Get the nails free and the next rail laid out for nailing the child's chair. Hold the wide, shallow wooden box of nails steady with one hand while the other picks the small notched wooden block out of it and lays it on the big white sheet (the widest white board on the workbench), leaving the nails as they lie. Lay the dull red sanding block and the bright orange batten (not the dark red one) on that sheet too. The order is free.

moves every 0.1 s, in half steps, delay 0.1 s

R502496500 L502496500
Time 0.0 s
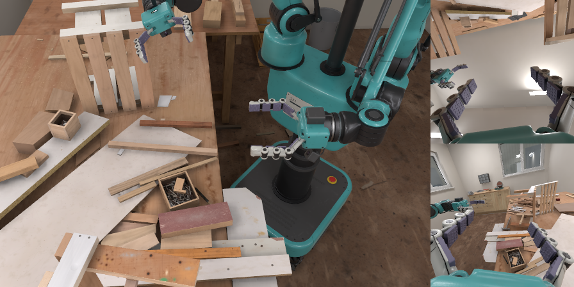C549 R473635441526507404410539478116e536570521 L524644384400507501499505400116e620570445

hold
Re504506500 Le502506506
Re512514503 Le507512513
R504494502e520522503 L504496502e510520523
Re526528506 L504494502e514526529
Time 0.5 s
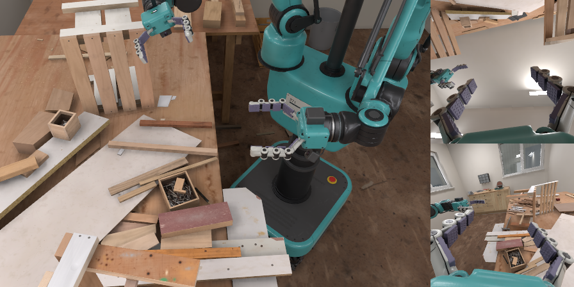C549 R473635441526507404410539478116e537571522 L524644384400507501499505400116e620571446

Re528532506 Le518530533
R502496502e528538506 Le518534533
Re528540506 Le516538533
Re526542506 Le516540533
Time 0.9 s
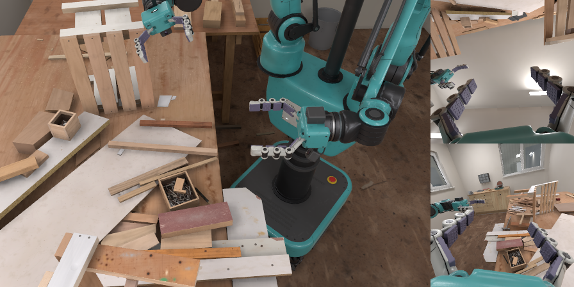C549 R473634441526507404410539478116e542576523 L524644384400508501499505400116e624576453

Re526540506 Le514538529
Re520536505 L502498502e512536525
R502498500e516530503 Le509530519
Re510524503 Le505524512
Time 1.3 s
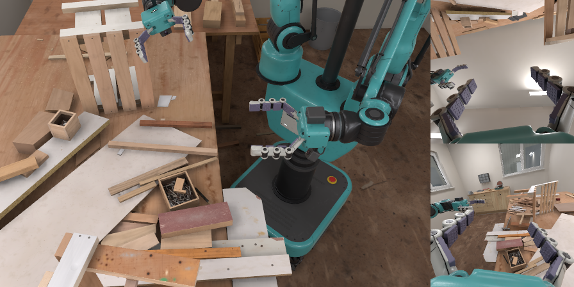C549 R473634441526507404410539478116e547583524 L524644384400508501499505400116e627583459

L502498500
hold
hold
hold
R505506492503496512500 L510508497490504495500
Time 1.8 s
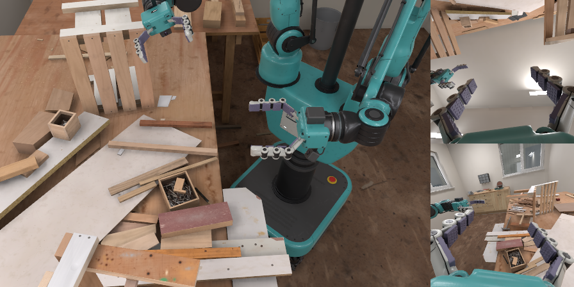C549 R473634441526507404410539478116e549586524 L524644384400507501499505400116e628586461

R509516483506490526491 L521522491479510489500
R513534463513478551500 L537544483457522477500
R516550445517468573484 L550564475438532466500
R519560433520458588500 L562580468425538457500
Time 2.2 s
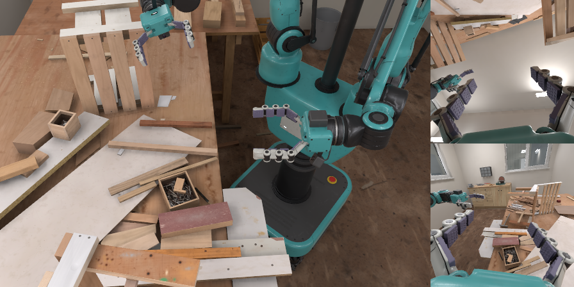C549 R474638438530514406407526474115e547586524 L527648383401514506493493400116e627586459

R519564431520452594492 L569588465417542454500
R519564433518444593500 L573590465415542452500
R518562435514440591494 L573590465415542450500
R518562435512434587500 L573590465415542450500
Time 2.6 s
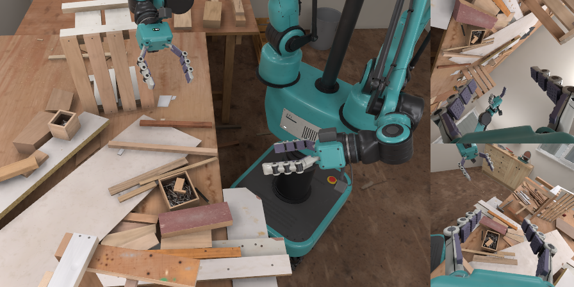C549 R477649426539545419417480448093e544588519 L538663377412544514463453420116e627587454

R516560437510430585494 L573588463413542450500
R516558437510426581500 L573588461413542450500
R516558439511422577494 L573588461413542450500
R514556439509418573500 L573586461413542450500
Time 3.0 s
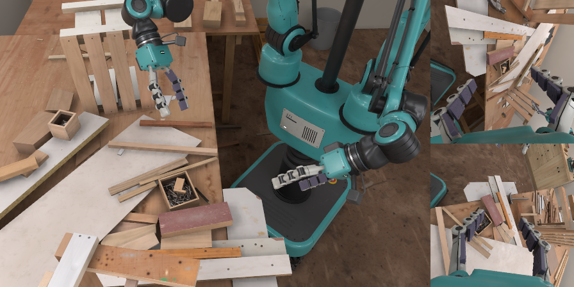C549 R480661414538571441466452420080e540590511 L551680370432573503431437465116e627587455

R514556439509416569494 L571586461413542450500
R512556439509412567500 L571584461413542450500
R512554439512410563494 L569582461413540452500
R514554439514408561500 L563574464421536456500
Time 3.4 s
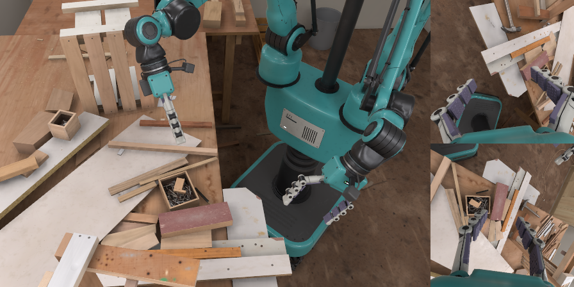C549 R482672403528589464532456416068e537594500 L564696362453585475412456517116e627586457

R514554441516408557494 L554562470430532463500
R512552441518406553500 L540544479448524472500
R512552441521406552495 L527528488465516482500
R510552441523404550500 L514512497483508489500
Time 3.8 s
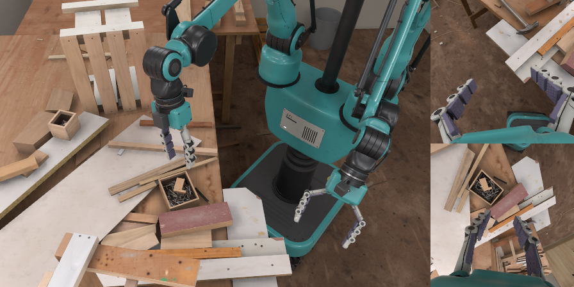C549 R484682391508598484584485448055e537599488 L574708356464577447412492547116e624588450

R512552441525404548491 L506502500
R512550441529404546500
R512550441531404544500
R510550441535406543500
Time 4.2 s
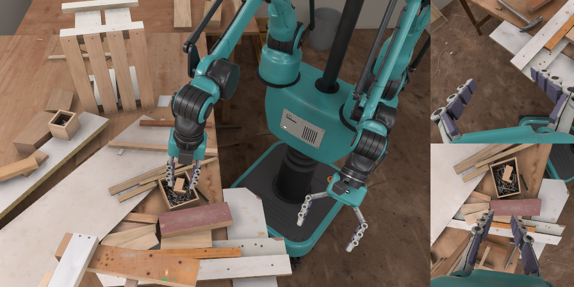C549 R486692380483599498598517506041e540606476 L576710355466575443414500551116e623589448

R510550441539406543500
R510550439543408543500
R512550439545410543500
R512550439549412545500
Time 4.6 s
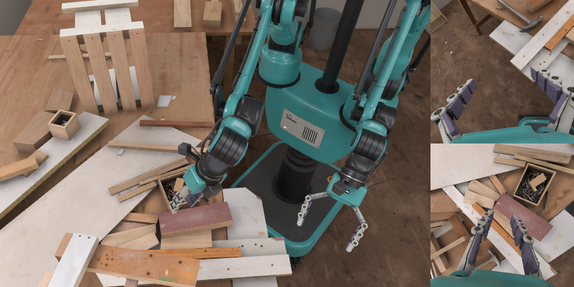C549 R487702369457590503570531564041e545615465 L576710355466575443414500551116e623589448

R510548439551414546500
R510546441551420544500
R510542447547430539500
R509532461538448531500
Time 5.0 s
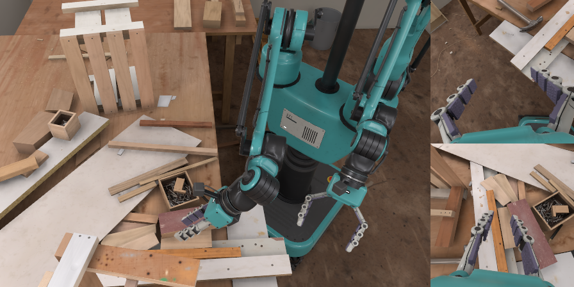C549 R489711357433574500519517597041e550626455 L576710355466575443414500551116e623589448

R506520474525464522500
R503508488513480511500
R500500498504492504500
hold
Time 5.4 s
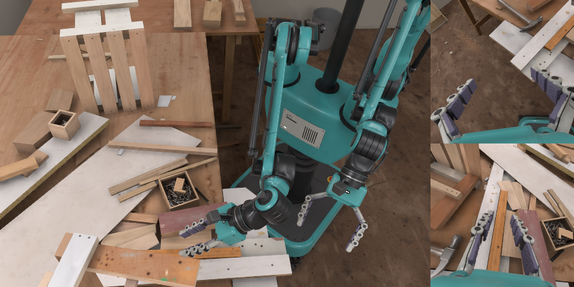C549 R491716351423563494491499600041e553633450 L576710355466575443414500551116e623589448

hold
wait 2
R500494504 L500494504
hold
R500494504
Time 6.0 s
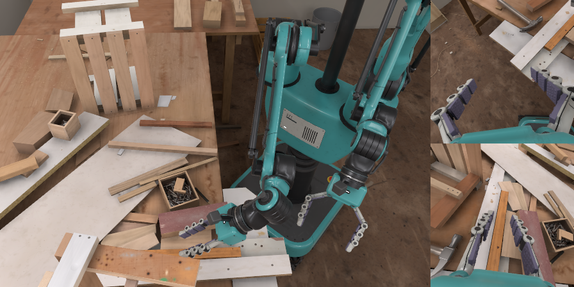C549 R491716351423563493491499600041e553633450 L576710355466575443414500551116e623589448

hold
hold
R496506504
R490518503
R484538503502500500500
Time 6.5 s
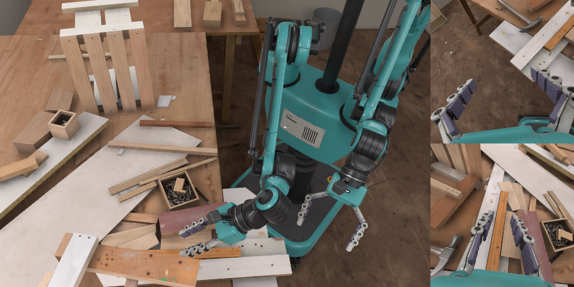C549 R490716351423563493491499600041e553633450 L576710355466575443414500551116e623589448

R478550502
R480550503
R484540501
R490526501
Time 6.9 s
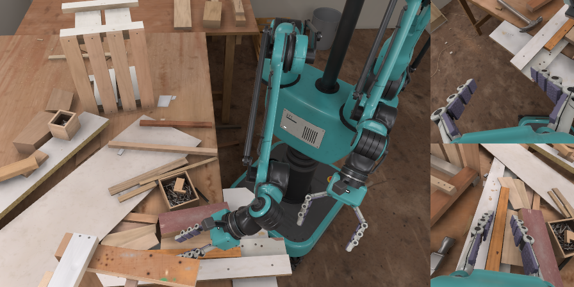C549 R487725352423563494491498600041e551638448 L576710355466575443414500551116e623589448

R494516502
hold
hold
hold
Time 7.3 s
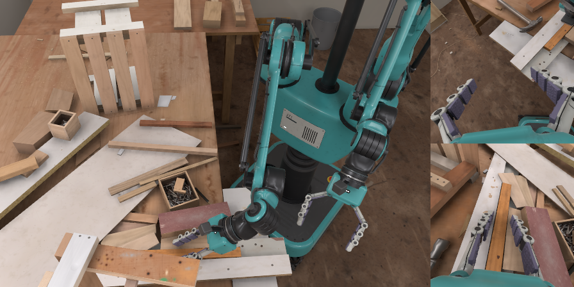C549 R486729351423563494491498600041e551641447 L576710355466575443414500551116e623589448

R500496504500500500460
hold
hold
hold
hold
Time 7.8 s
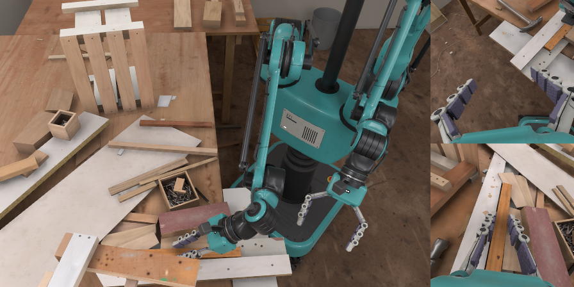C549 R486729352423563494491498600027e551641447 L576710355466575443414500551116e623589448

hold
R500490502
R500480502
R500458502
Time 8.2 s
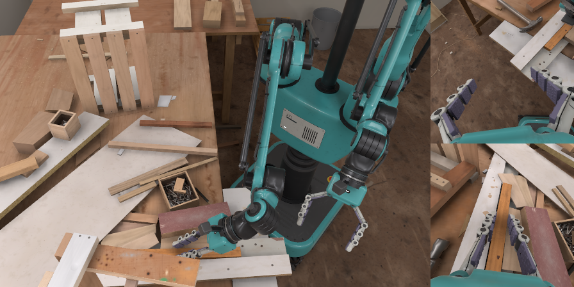C549 R486728351423563494491498600027e551641447 L576710355466575443414500551116e623589448

R500432502
R500422502
R500432504
R500454504
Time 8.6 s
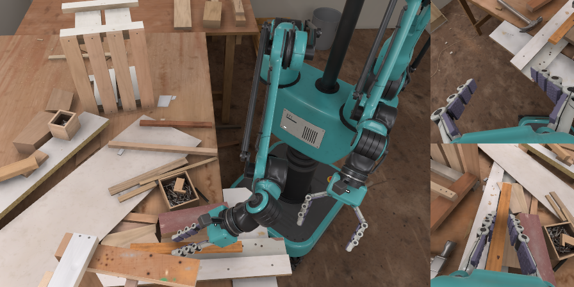C549 R486718351423564494491498600027e551635449 L576710355466575443414500551116e623589448

hold
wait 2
R500496502
hold
R492496501500498500500
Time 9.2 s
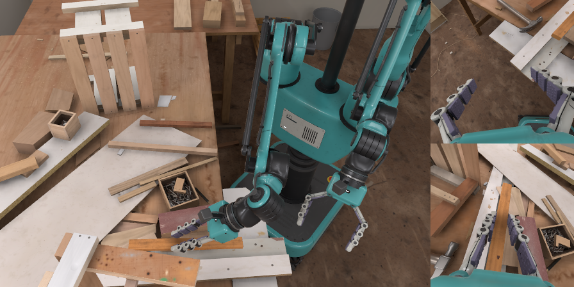C549 R486714352423563494491498600027e551632451 L576710355466575443414500551116e623589448

R478498502498494500500
R450498505498488498500
R417498506498482498500
R391498509498478498500
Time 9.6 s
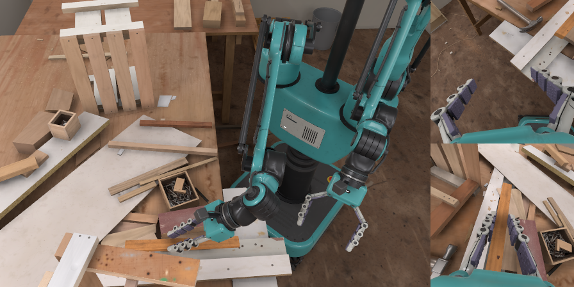C549 R482714351423563491488499599027e549632452 L576710355466575443414500551116e623589448

R377500510498474498500
R371500509498472498500
R369498509498472498500
R369498509498472498500
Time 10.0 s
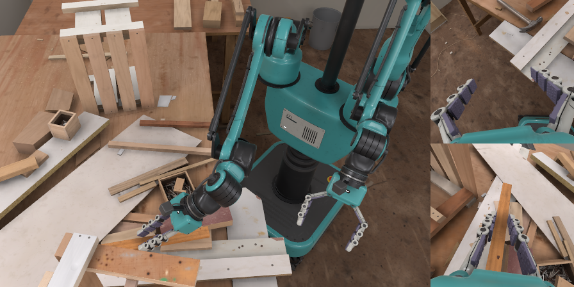C549 R461715353426565480473499596027e539630455 L576710355466575443414500551116e623589448

R369498509498472498500
R369498509498470498500
R369498509498470498500
R367498511498470498500
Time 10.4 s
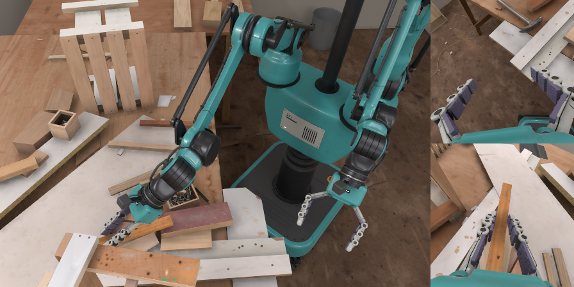C549 R438715354432566468457500590027e527632459 L576710355466575443414500551116e623589448

R367500511498472500500
R375502509496474500500
R387508508496476500500
R413520506498480500500
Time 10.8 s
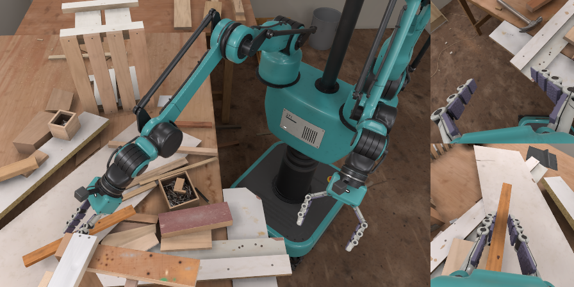C549 R417716355439566457444501583027e514640463 L576710355466575443414500551116e623589448

R446538504498486500500
R474548502
R492548501
R500538502
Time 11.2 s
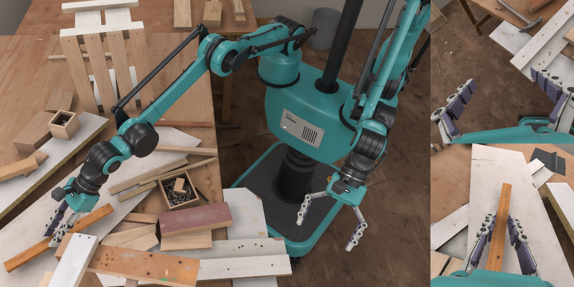C549 R402722356444566450435503576027e507653464 L576710355466575443414500551116e623589448

R502524502
R502514502
hold
hold
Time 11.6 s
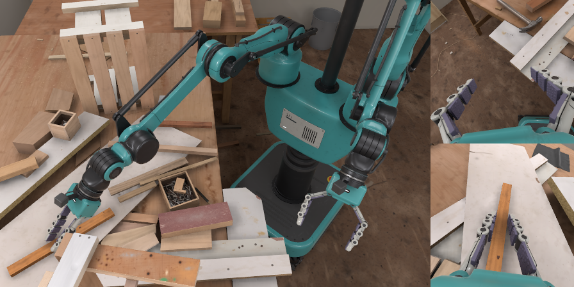C549 R402728356444566449434503576027e506657464 L576710355466575443414500551116e623589448

hold
R502502502500500498516
hold
hold
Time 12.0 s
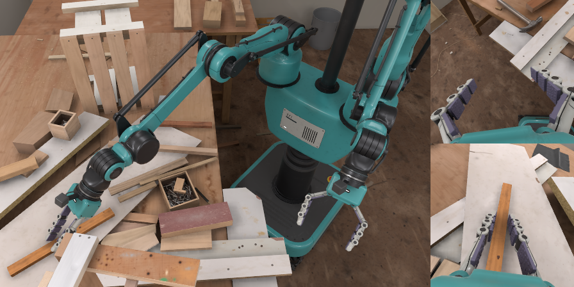C549 R402728356444566449434502576033e506657464 L576710355466575443414500551116e623589448

hold
R502492502
R504480504
R508462507
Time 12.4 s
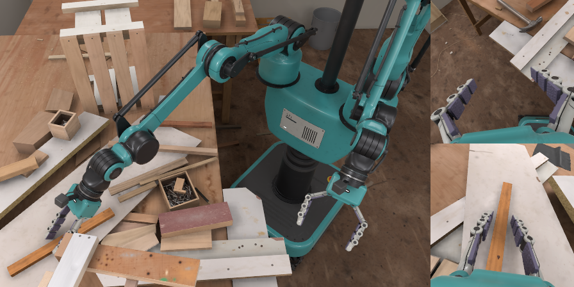C549 R402728356444566449434503576043e506657464 L576710355466575443414500551116e623589448

R519436513
R535422518500502500505
R564434524500506498500
R592462526500512498509
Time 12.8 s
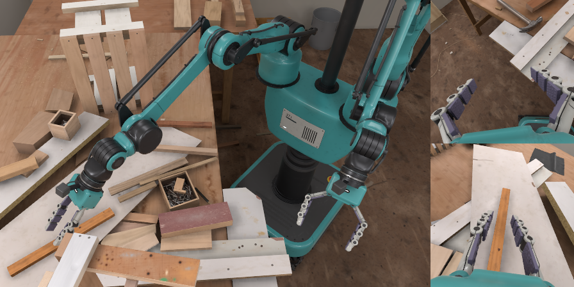C549 R406718358444566450435503576045e508646465 L576710355466575443414500551116e623589448

R614484528500514498500
R622494528498516498504
R624496529498516498500
R624498531500518496504
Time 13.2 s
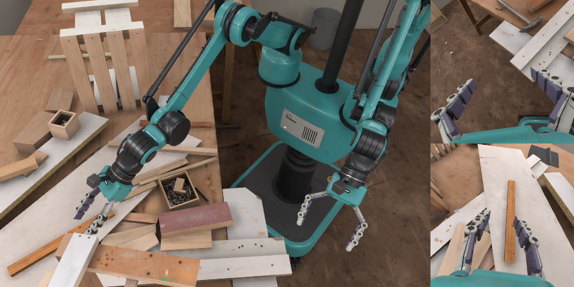C549 R425715363441566454442504581056e518629467 L576710355466575443414500551116e623589448

R624498529500518496500
R624500531500516496504
R624500531500516496500
R624498531500516496504
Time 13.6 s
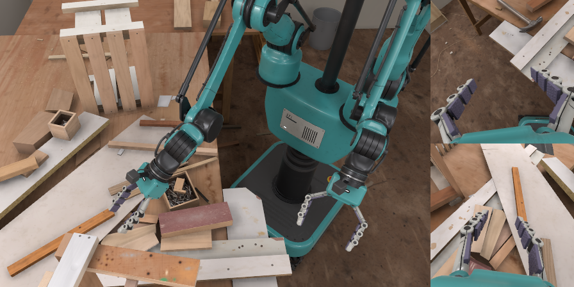C549 R445715367438567459449506586065e529618469 L576710355466575443414500551116e623589448

R624498529500518498500
R624498529498518498504
R624498529498516498500
R624498531498516496509
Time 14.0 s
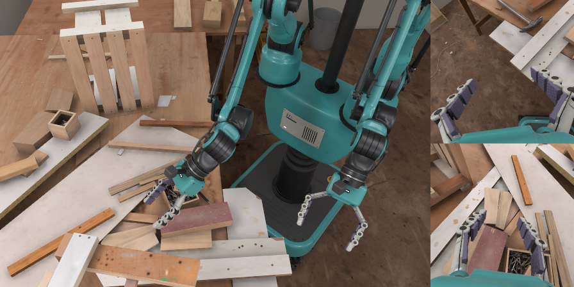C549 R470715373435567466460507591073e540612470 L576710355466575443414500551116e623589448

R624498531500516496500
R622500528500516496500
R611500526500514496500
R595500523500514498500
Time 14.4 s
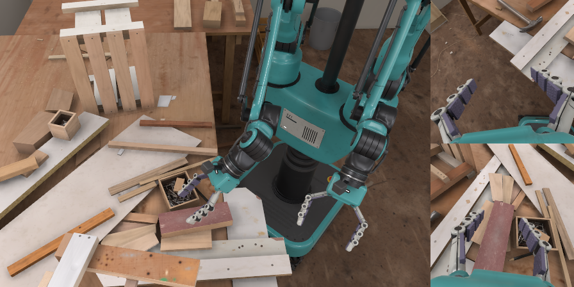C549 R492715378433568472468508595082e550607471 L576710355466575443414500551116e623589448

R571498517500510498500
R547498511500506498500
R524498508
hold
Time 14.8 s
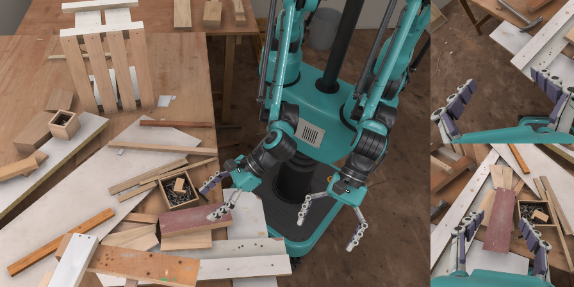C549 R503715381432569475474509596082e557606471 L576710355466575443414500551116e623589448

R502498502
hold
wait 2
R498506500
R494520500
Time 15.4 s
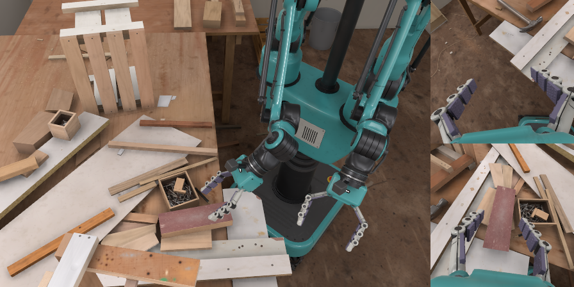C549 R504716381432569476474509596082e557606471 L576710355466575443414500551116e623589448

R488538497500502500500
R484550495
R484550497
R486540497
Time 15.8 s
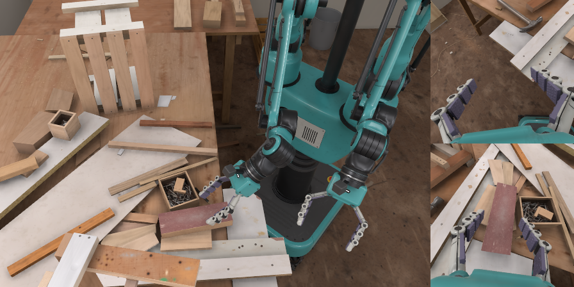C549 R502722380432569476475509596082e556610467 L576710355466575443414500551116e623589448

R490526501
R494516502
hold
hold
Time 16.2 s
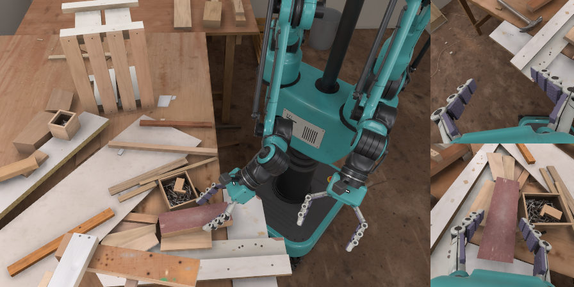C549 R500728380432569476475509596082e554614463 L576710355466575443414500551116e623589448

hold
R500496502500500500460
R500496502500500500460
R500496502500500500460
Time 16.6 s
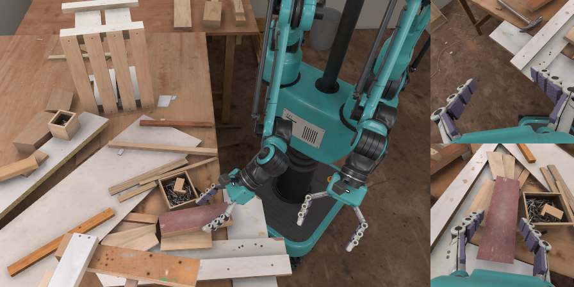C549 R500729380432569476475508596081e554614463 L576710355466575443414500551116e623589448

R500498502500500500460
R500498502498500500490
R500498502498500500490
R500490502500500500490
R500480502
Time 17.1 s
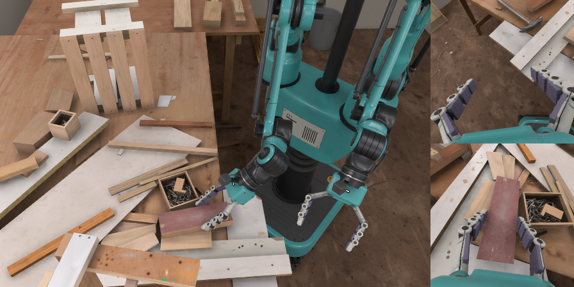C549 R500729380432569476475509596068e554614463 L576710355466575443414500551116e623589448

R500458502
R500432502
R500420502498500502500
R500430504
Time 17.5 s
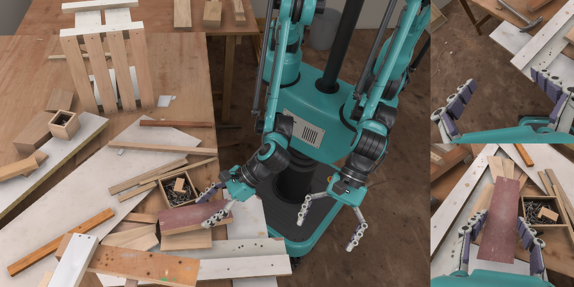C549 R500723380432570477475508596068e555611466 L576710355466575443414500551116e623589448

R500454504
R500476502
hold
hold
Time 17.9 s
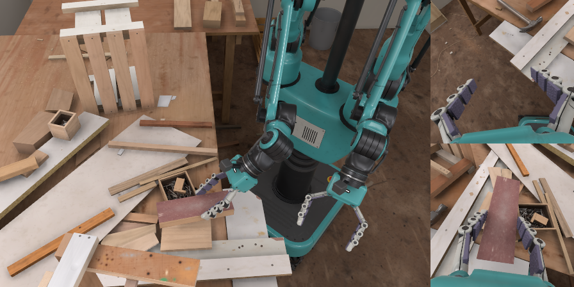C549 R500714380432569476475509596068e556606471 L576710355466575443414500551116e623589448

hold
R486496505 L485496509500502500496
R466498506500498500500 L467498514500506500485
R429498507502494500500 L436500526500512500500
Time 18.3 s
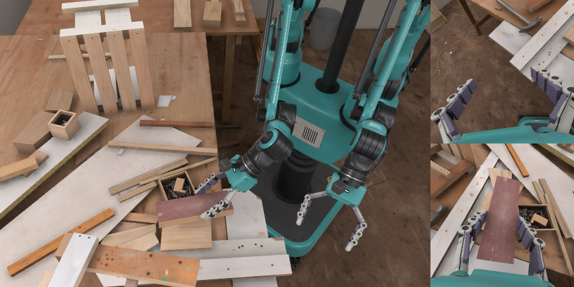C549 R500714380432569476475509596068e556606471 L575710356466575443414500551116e623589448

R399498509502492502500 L411502534500516500479
R377498512502490502500 L391502543500520500500
R369498511502490502500 L380504548500522500486
R367498513502488502500 L376504550500524500500
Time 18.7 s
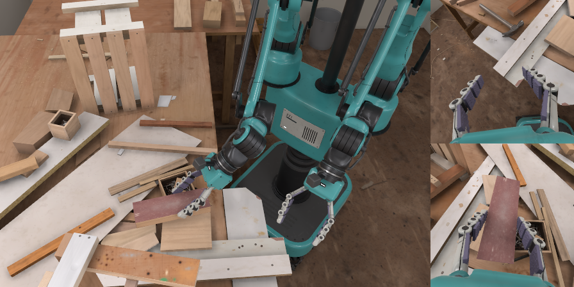C549 R481714381433569474470507595068e549607472 L558711362461575447420500560086e618589448

R367498511502490502500 L376504550500526502487
R367498513502490502500 L376504548500526502500
R367498511502490502500 L376504548500526502487
R367498511502488502500 L376504548500524500500
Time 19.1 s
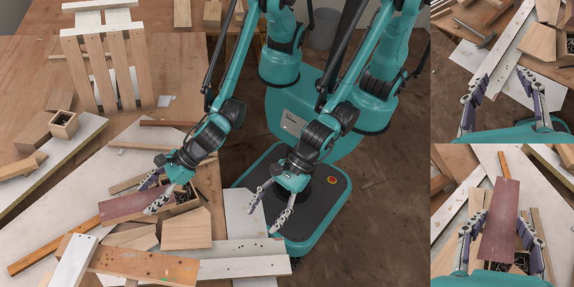C549 R457715383435570470464505593068e538609473 L536713370453575453429500571062e611592446

R367498511502488502500 L376504548500524500486
R367496513502488502500 L376504548500524500500
R367496511500490502500 L378504548500526502487
R367498511500490504500 L378504548500526502500
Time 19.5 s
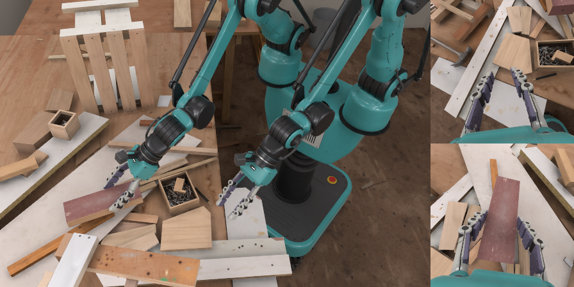C549 R433715384437570467457504590068e526614474 L514714378447575460440501580038e602595446

R369500511502490504500 L381504546502524502488
R379504510502490504500 L391502543502522502500
R393510509502490502500 L405502538500520502500
R425526505 L432500527500514502500
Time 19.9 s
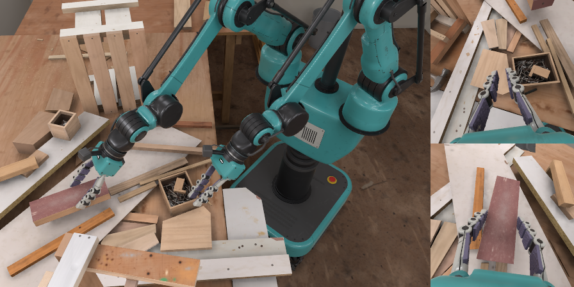C549 R412716386438570464452502588068e515622475 L495715385443575468451500587018e592599445

R456540503 L457498517500510502500
R484546501 L479496509
R498542500
R504532500 L502496502
